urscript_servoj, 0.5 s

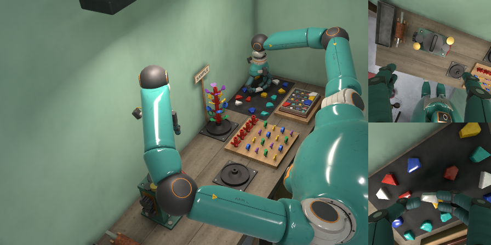R joints -18 103 26 82 -75 74 -56, 395 -623 30, 4 0 -100, -66 -75 -2, 27, tips 0 -24 130, 12 19 130, -12 21 130. L joints 131 49 -62 79 -72 114 -23, 501 79 307, 0 0 -100, 0 -100 0, 126, tips 0 75 145, 12 -74 147, -12 -74 147. Torso joints 399. Base. Camera 78 821 1080, 34 -70 -63, -93 -34 -13
servoj([-0.3157, 1.7980, 0.4622, 1.4287, -1.3047, 1.2856, -0.9801]) # right
rq_move(200) # right
set_thumb([0.000, -0.024, 0.130]) # right
set_index([0.012, 0.019, 0.130]) # right
set_middle([-0.012, 0.021, 0.130]) # right
servoj([2.2846, 0.8497, -1.0848, 1.3861, -1.2485, 1.9903, -0.4049]) # left
rq_move(0) # left
set_thumb([0.000, 0.075, 0.145]) # left
set_index([0.012, -0.074, 0.147]) # left
set_middle([-0.012, -0.074, 0.147]) # left
set_torso([0.399])
set_base([0.000, 0.000, 0.0000])

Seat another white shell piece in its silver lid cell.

servoj([-0.4655, 1.5420, 0.9084, 1.6373, -1.5138, 1.6018, 0.1521]) # right
rq_move(230) # right
set_thumb([0.000, -0.018, 0.127]) # right
set_index([0.012, 0.016, 0.129]) # right
set_middle([-0.012, 0.016, 0.128]) # right
servoj([2.2871, 0.8489, -1.0847, 1.3847, -1.2486, 1.9918, -0.4049]) # left
